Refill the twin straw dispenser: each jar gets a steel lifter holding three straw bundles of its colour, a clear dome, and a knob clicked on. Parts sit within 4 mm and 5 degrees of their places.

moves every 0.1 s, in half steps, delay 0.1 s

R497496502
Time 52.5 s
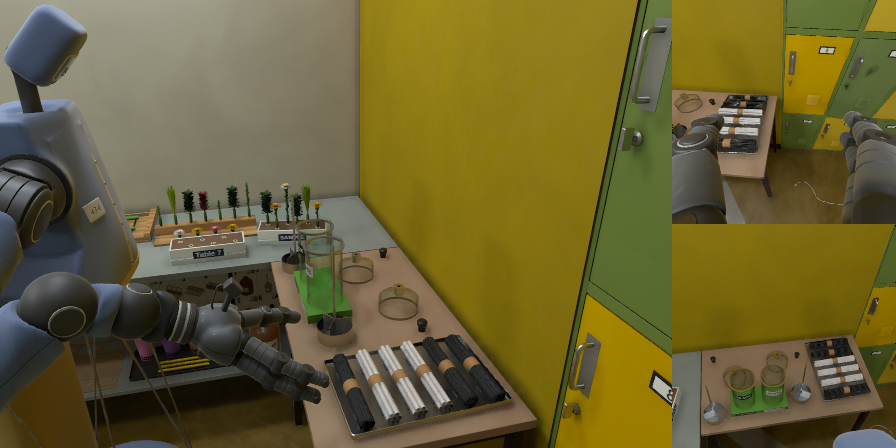C523 R482622417587544525526503404152t500408677i515590678m485590678e333642342

B499499502
B496498509
B492495519
B488492528
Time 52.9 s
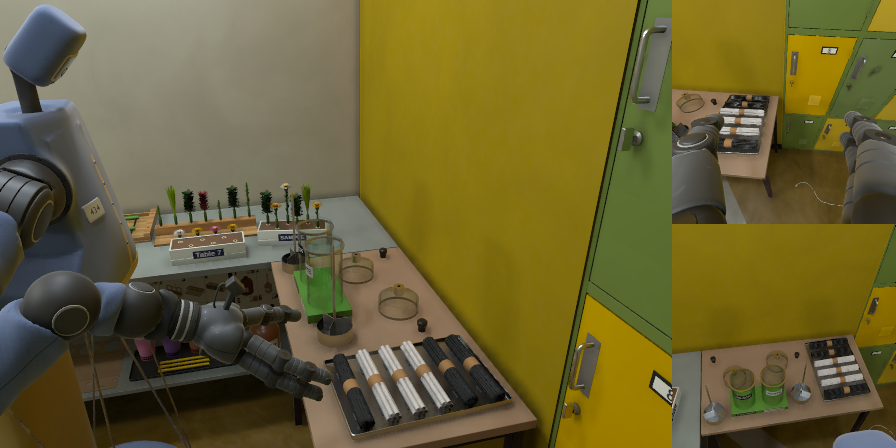C523 R483622419586544526528503404152t500408677i515590678m485590678e335642342

B485489537
R498498501 B481487545
B478485553
B475482561
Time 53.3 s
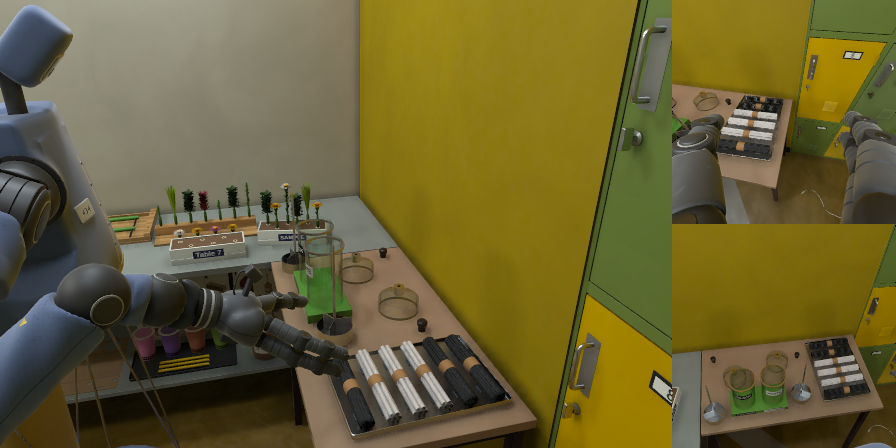C523 R488622432582544536539503408152t500408677i515590678m485590678e347642340

B473480568
B470478573
B468477577
B467476581
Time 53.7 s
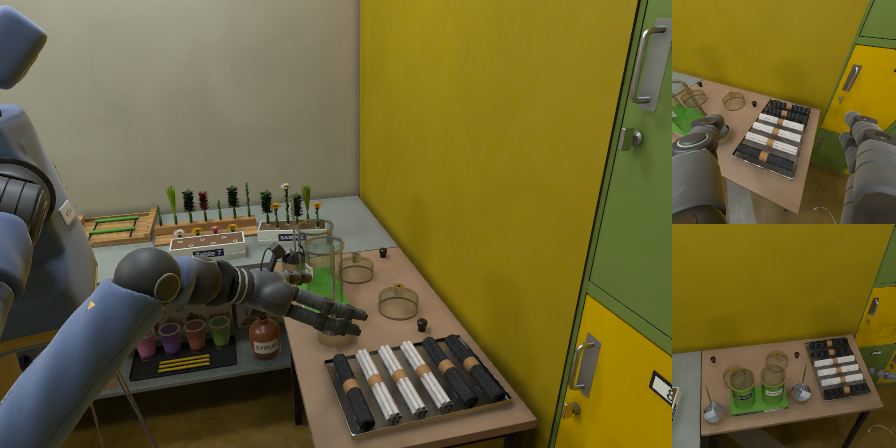C523 R492622458574544552556503417152t500408677i515590678m485590678e372642339

B467476583
B466475585
B466474584
B466474584
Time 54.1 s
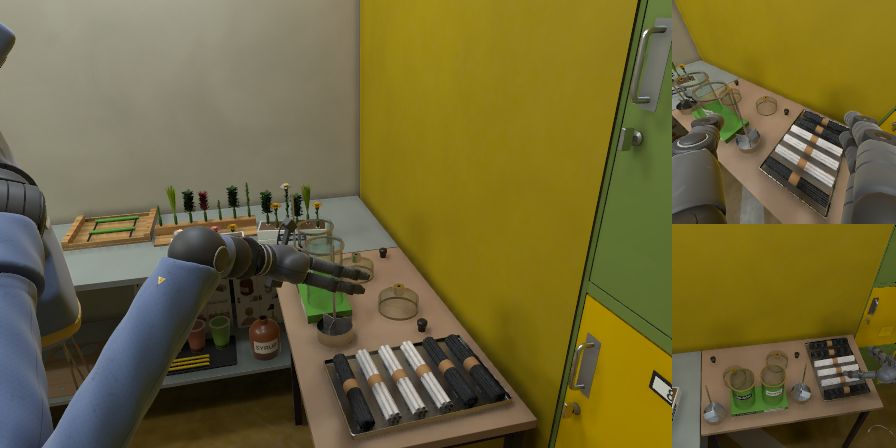C523 R491622490559544568575503433152t500408677i515590678m485590678e403641345

B467475582
B468477578
B470478574
B472480570
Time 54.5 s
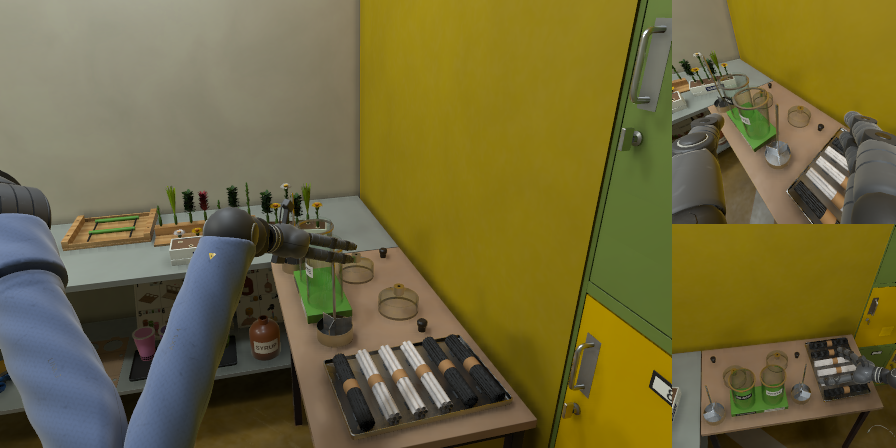C523 R482622518541544580588503453152t500408677i515590678m485590678e431641357

B475482563
B477484556
B480486548
B483488540
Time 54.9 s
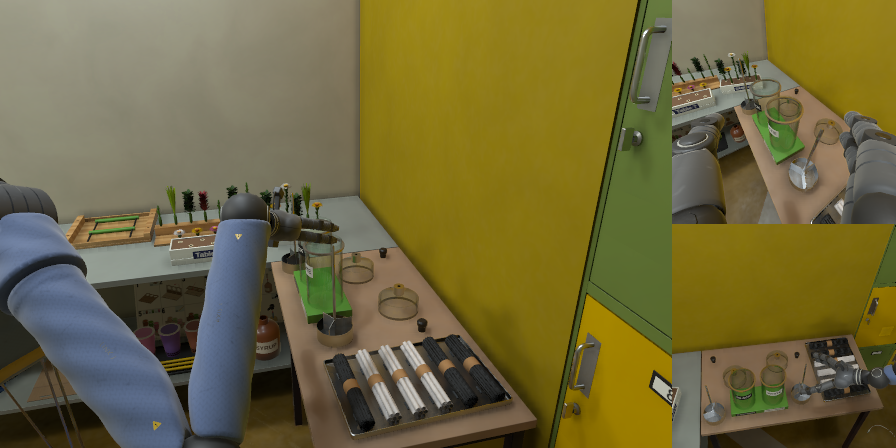C523 R471622539527544586595503469152t500408677i515590678m485590678e451641372

B487491531
B491494522
B495497512
hold
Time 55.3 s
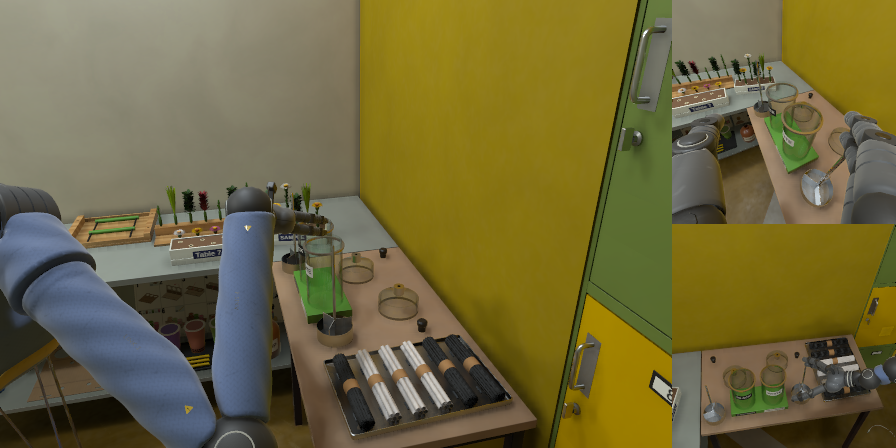C523 R465622547519544588597503477152t500408677i515590678m485590678e459641381

hold
hold
hold
hold
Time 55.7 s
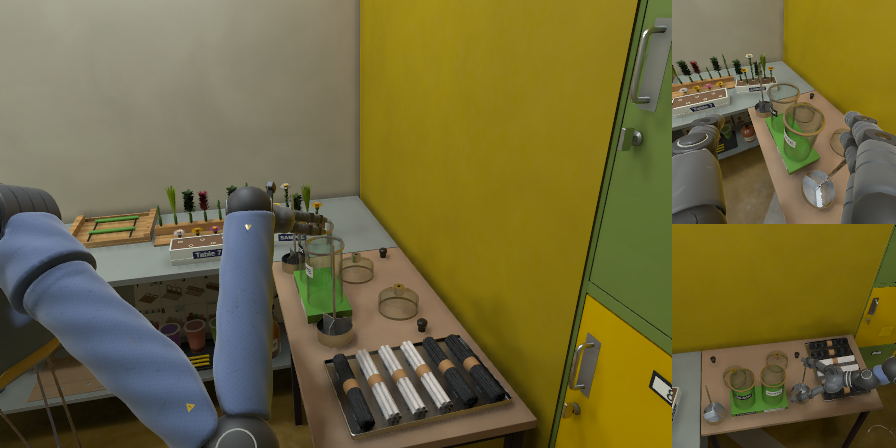C523 R464622548519544588597503477152t500408677i515590678m485590678e460641382

Re500510500
R497494499e506510501
Re511510503
Re512510504
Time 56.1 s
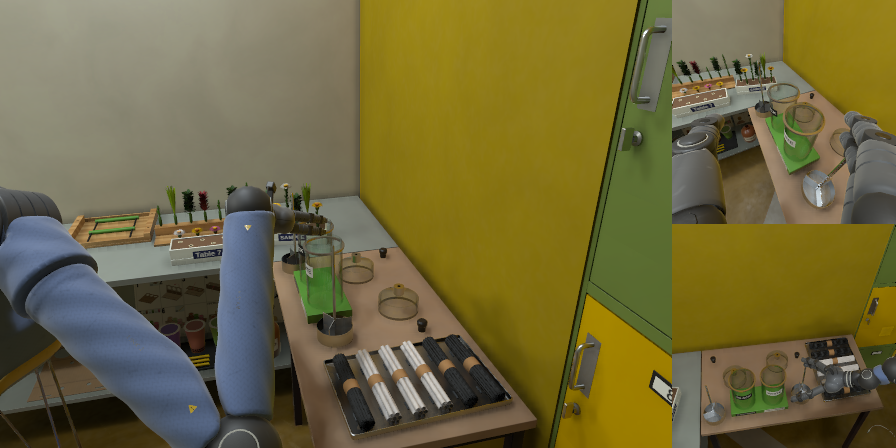C523 R465622548519544588597503477152t500408677i515590678m485590678e461642382

Re513514506
Re515514505
Re516514507
Re516514507
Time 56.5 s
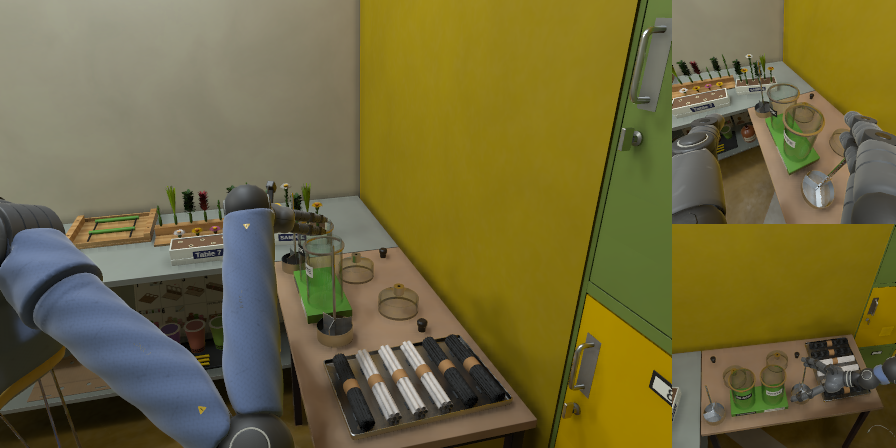C523 R465622548519544588597503477152t500408677i515590678m485590678e465642383

Re517514508
Re517516508
Re515518509
Re514518508
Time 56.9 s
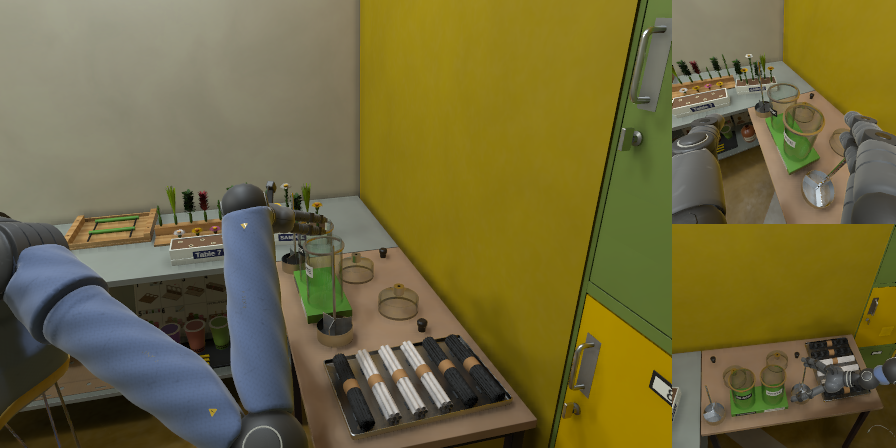C523 R465622548519544588597503477152t500408677i515590678m485590678e470643386

Re514518508
Re512518509
Re510518508
R497498499e508518505
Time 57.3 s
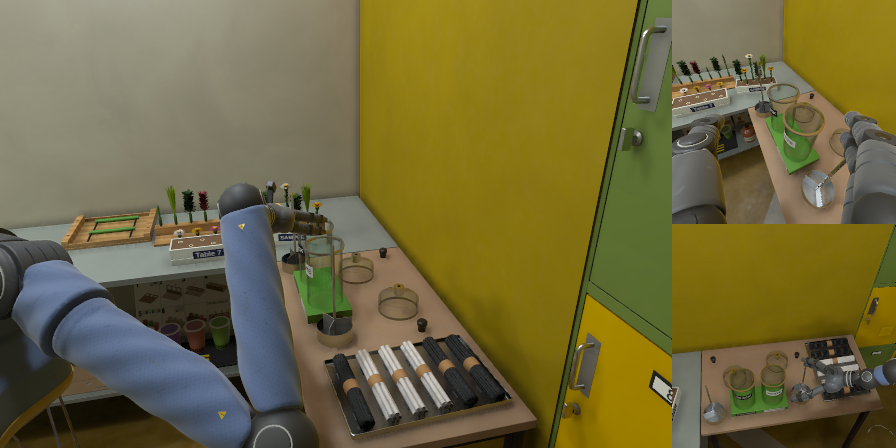C523 R464622548519544588597503477152t500408677i515590678m485590678e474645388

Re505518504
Re504516502
hold
R497498499e499516498
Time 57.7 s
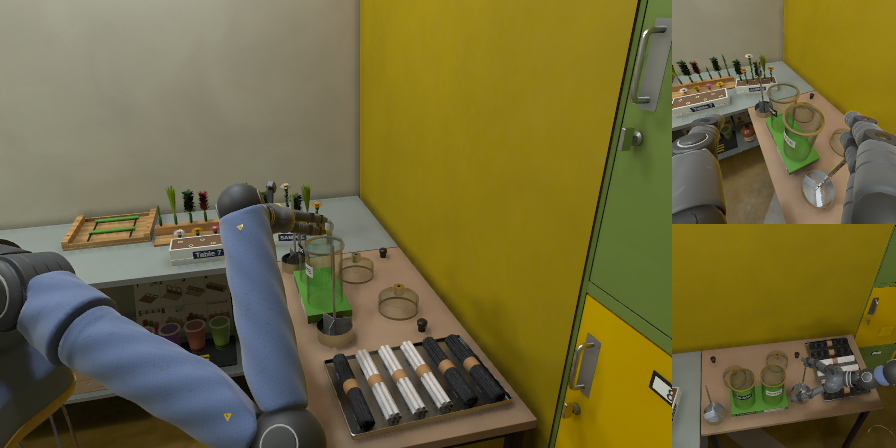C523 R464622548519544588597503477152t500408677i515590678m485590678e476646390

hold
hold
hold
hold
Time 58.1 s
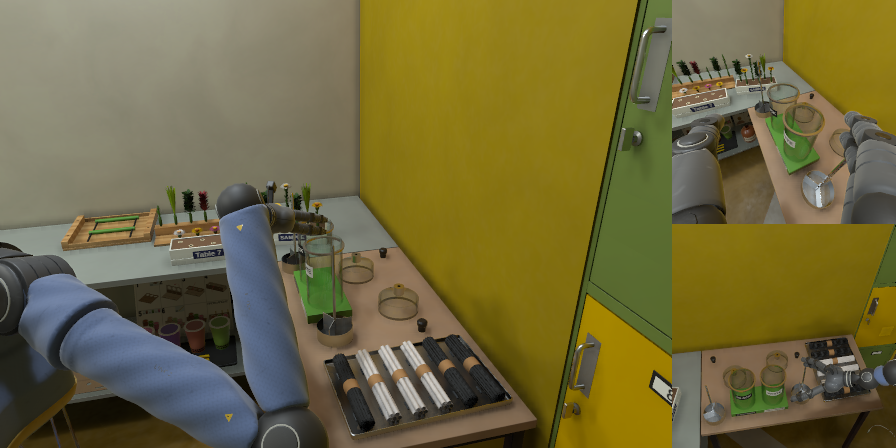C523 R465622548519544588597503477152t500408677i515590678m485590678e477646390

hold
R493500516502502499500t500506500i500494500m500494500
R489502535505504497500t500512500i500488500m500488500
R483506555508508495500t500511500i500489500m500489500
R478508570510510494500t500510499i500490499m500490499
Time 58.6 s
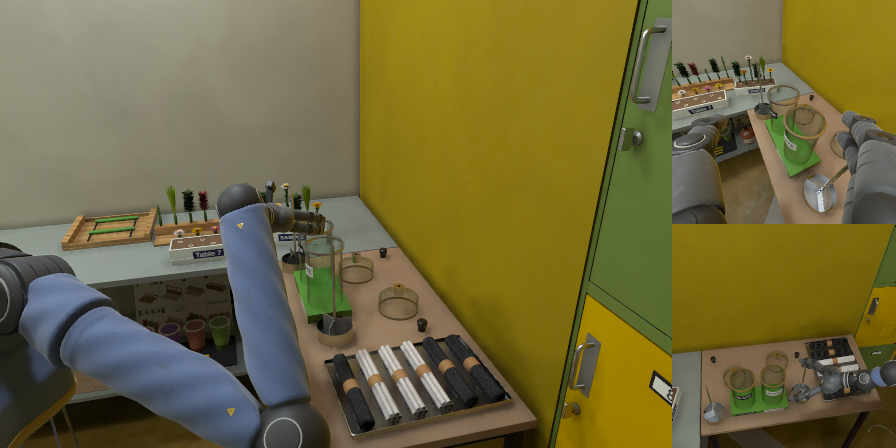C523 R464622551521542588597502476147t500414677i515584679m485584679e478643391

R474510584513510494500t500507499i500489499m500489499
R473512592513510494500t500506500i500489500m500489500
R475512589513510494500t500506500i500488500m500488500
R479510576513510494500t500507500i500487500m500487500
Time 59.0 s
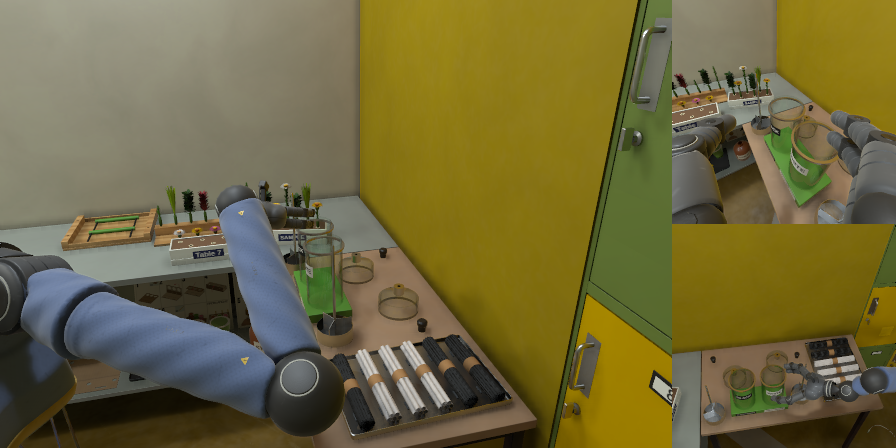C523 R460625568529535589595501469122t500425677i515570678m485570678e484623399

R481510568513510494500t500508500i500488500m500488500
R483508567511508495500t500508500i500488500m500488500
R484508569510508494500t500508500i500488500m500488500e507396583
R482510570510508494500t500509500i500488500m500488500
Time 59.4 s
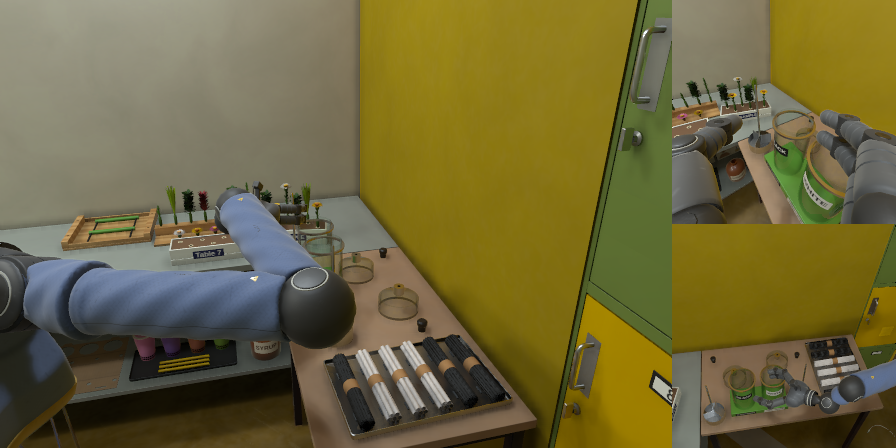C523 R457627584537526589593500462099t500434677i515555678m485555678e488596413

R482510573511508495500t500509500i500488500m500488500
R482512577513510494500t500510500i500488500m500488500
R482512582513510494500t500510500i500488500m500488500
R483516586512510493500t500511500i500488500m500488500
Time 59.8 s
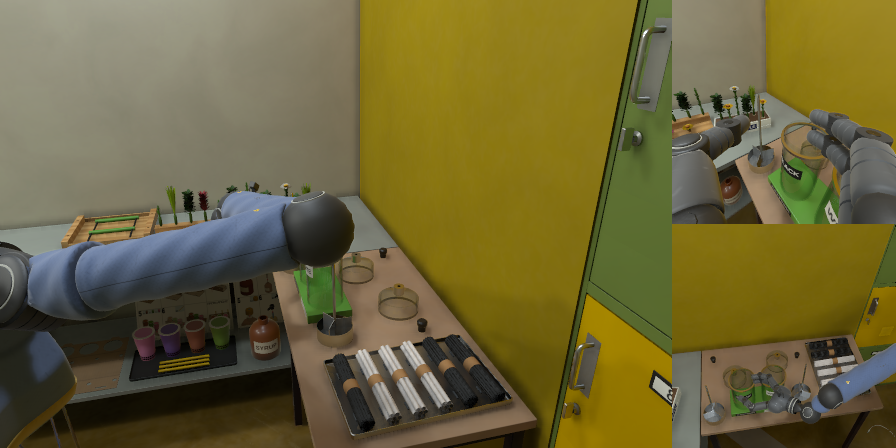C523 R455630600544518588590500456074t500445677i515541678m485541678e488575438

R484516588512510493500t500512500i500488500m500488500e488482639
R485518587513510494500t500512500i500489500m500489500e480482642
R488516583513510494500t500512500i500495500m500495500e470472641
R491514576510508494500t500512500i500496500m500496500e457460635
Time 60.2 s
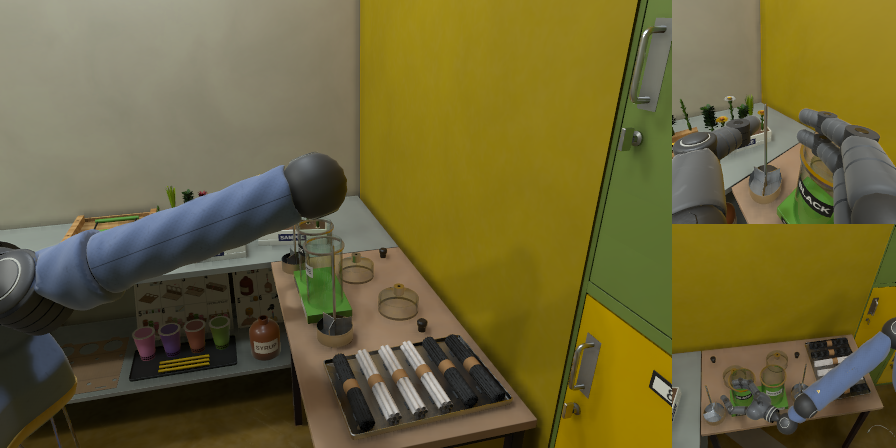C523 R452634618551509586586500449046t500459677i515527678m485527678e485568468

R494512563508506495500t500512500e453454614
R495508545t500502499i500496499m500496499e456454584
R495502522t500508497i500492498m500492498e473472543
Rt500503500i500499500m500499500e491494512
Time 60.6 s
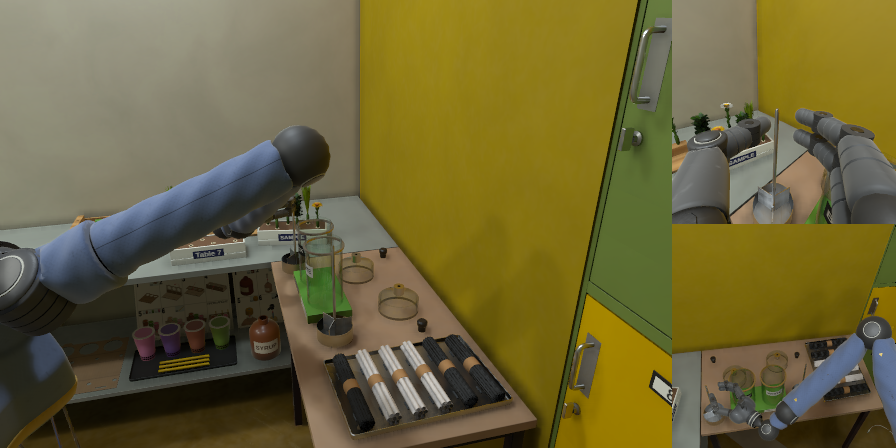C523 R452638632555503584584500445029t500471677i515523678m485523678e476561491

Rt500510498i500495499m500495499
Rt500499501i500504501m500504501
R498498501t500499501
hold
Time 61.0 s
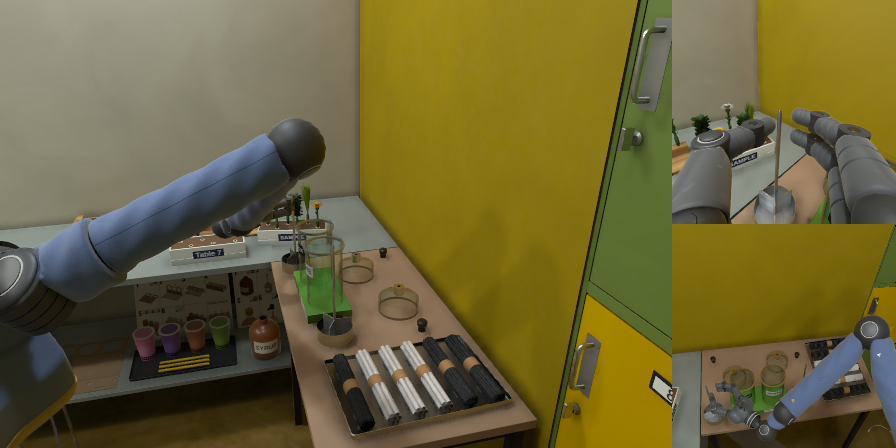C523 R452638633555502584584500445019t500478675i515519677m485519677e475559492

R499500503
R500502507502500499500
R502508515e483482529
R505510523e483488529
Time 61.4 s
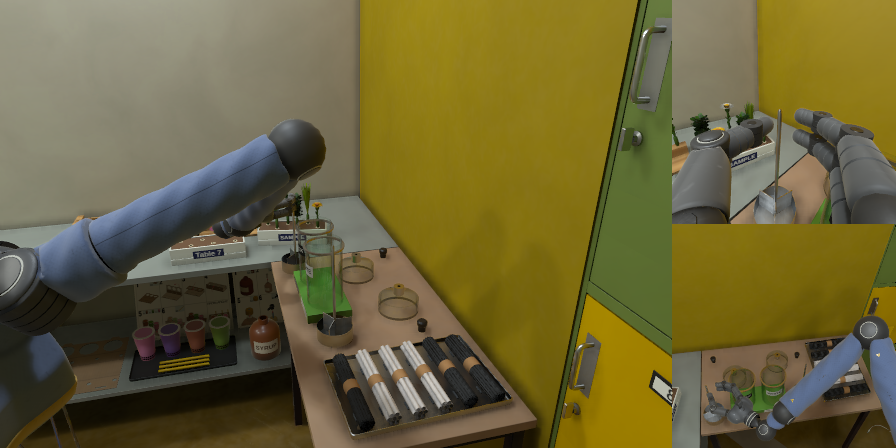C523 R452639634555502584584500445026t500475676i515523678m485523678e474559494

R510514524e490502525
R511516526e492508529
R512516523e496512524
R510514520
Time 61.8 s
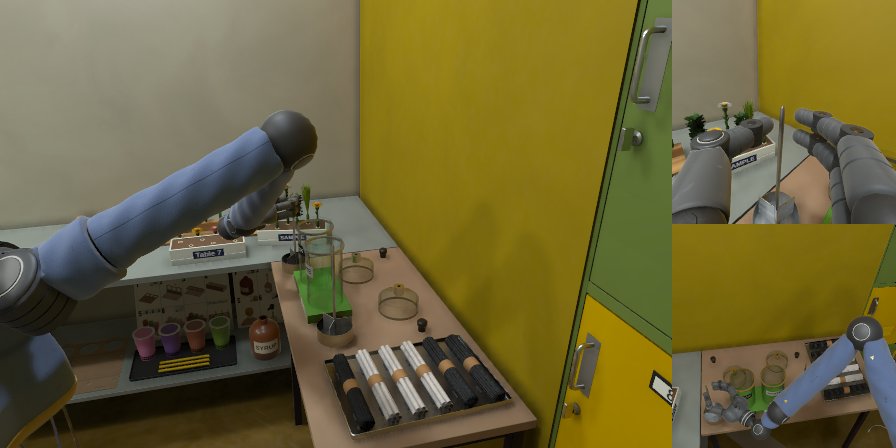C523 R454642639555502584584500445026t500475676i515523678m485523678e471557500

R507508515
R504506510
R501502506
hold
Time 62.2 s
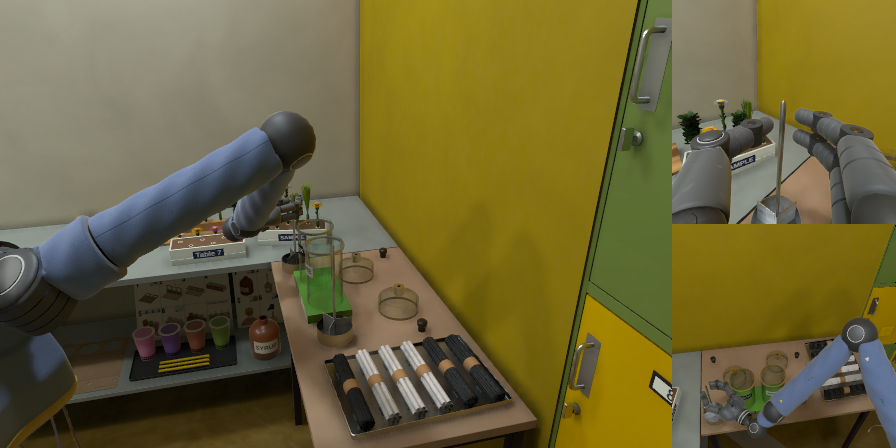C523 R457645643555502584584500445026t500475676i515523678m485523678e470558504

hold
hold
Rt500505500i500496500m500496500
hold
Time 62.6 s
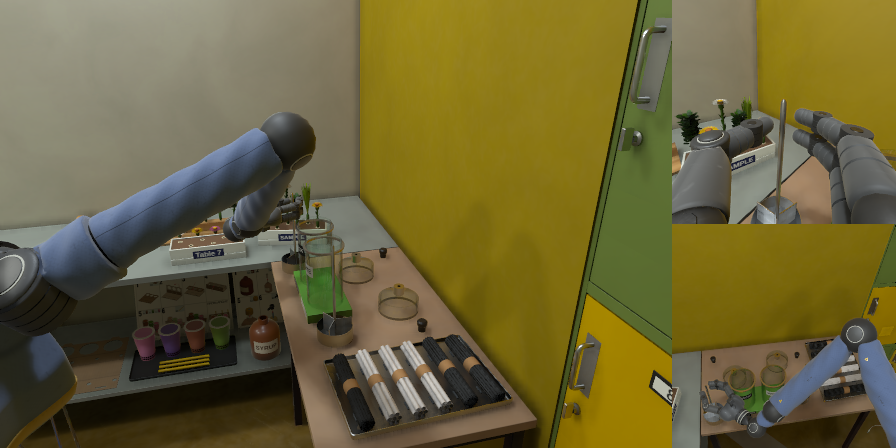C523 R457645643555502584584500445026t500475676i515523678m485523678e470558504

Rt500505500i500495500m500495500
Rt500505500i500495500m500495500
Rt500505500i500496500m500496500
Rt500505500i500495500m500495500
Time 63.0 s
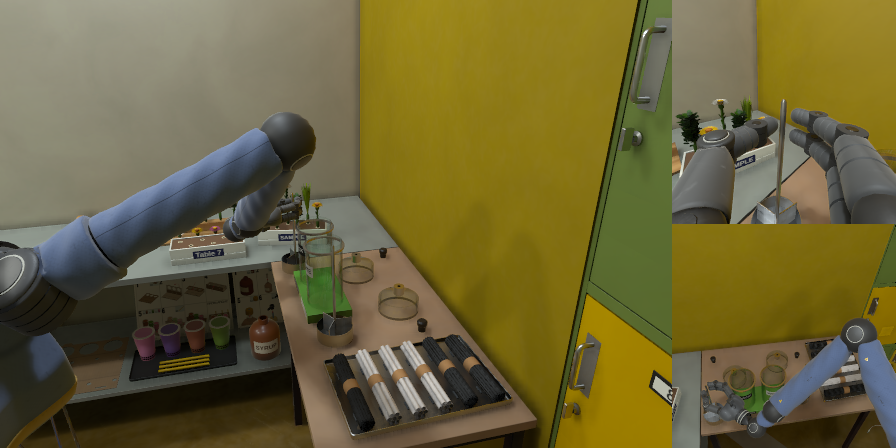C523 R457645643555502584584500445013t500481676i515517678m485517678e470558504

Rt500505500i500495500m500495500
Rt500505500i500495500m500495500
Rt500501500i500495500m500495500
Rt500504498i500497499m500497499
Rt500512494i500491496m500491496
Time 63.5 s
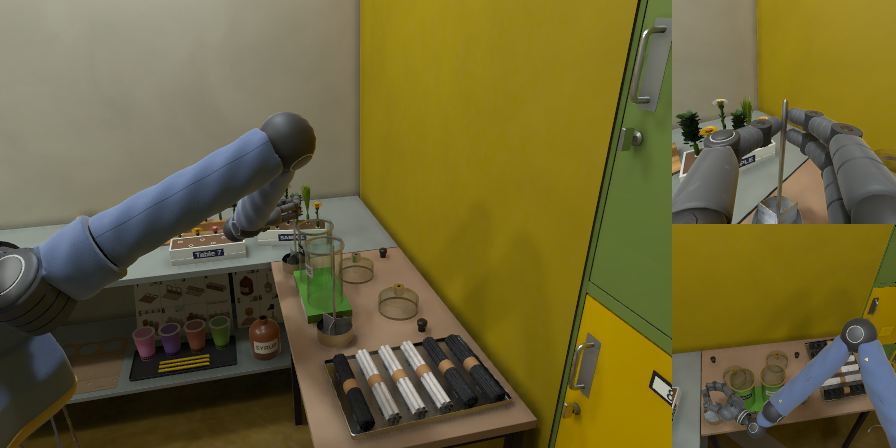C523 R457645643555502584584500445005t500486677i515513679m485513679e470558504

Rt500521490i500486493m500486493
Rt500522489i500485493m500485493
Ri500485493m500485493
hold
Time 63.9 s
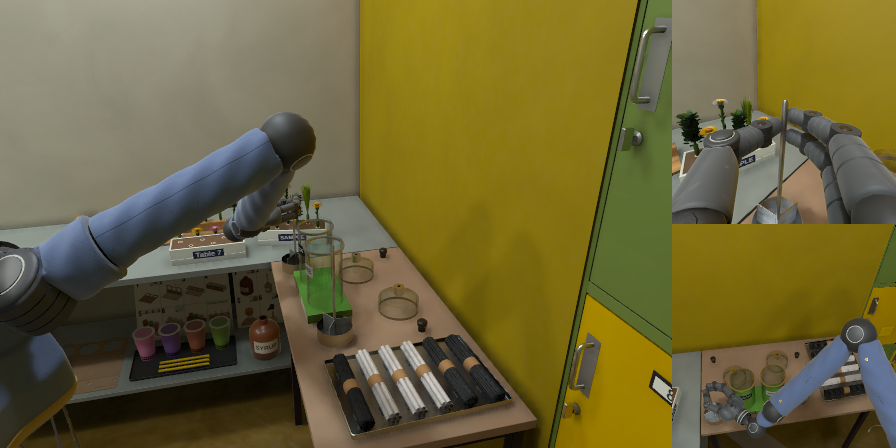C523 R457645643555502584584500445001t500487676i515511677m485511678e470558504

hold
Rm500484493
hold
R494494499
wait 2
R497492499
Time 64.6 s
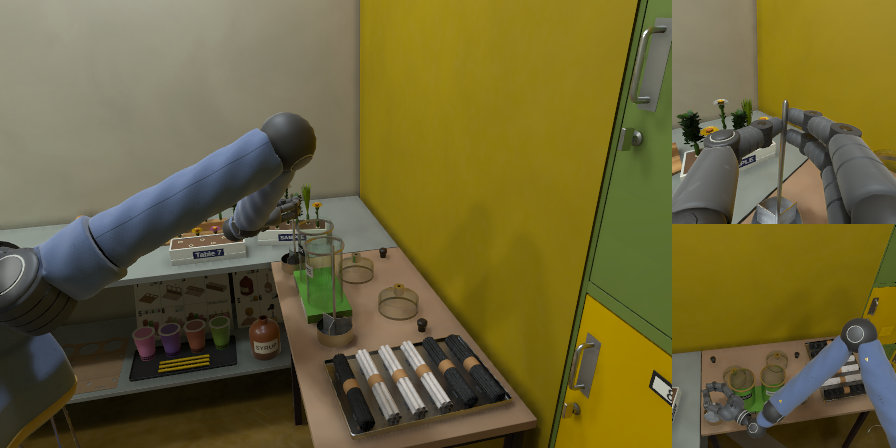C523 R456645643555502584584500445001t500488676i515511677m485511678e470558504

R497484499
R496470498500498500500
R498450497501496502500
R500428496502494503500e529508437
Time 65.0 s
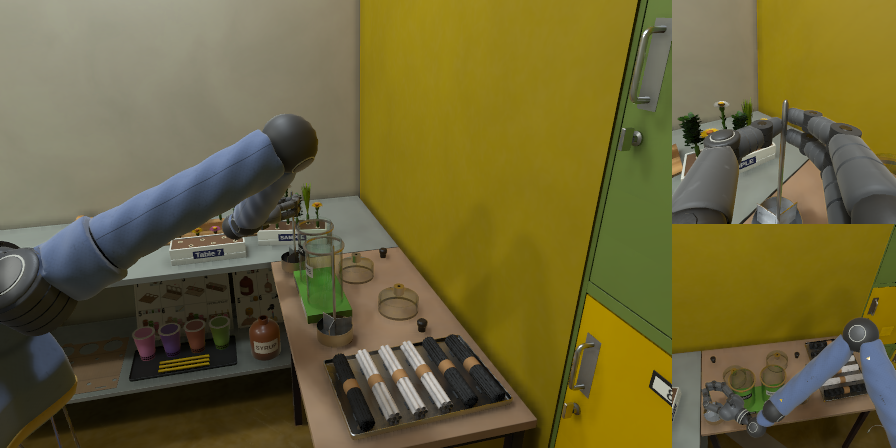C523 R456643643554502584584500445001t500488676i515511677m485511678e471559501

R501406494503492505500e535508417
R505392492503490505500e531502410
R505378490503486505500e524492405
R507372484503486505500e519488401
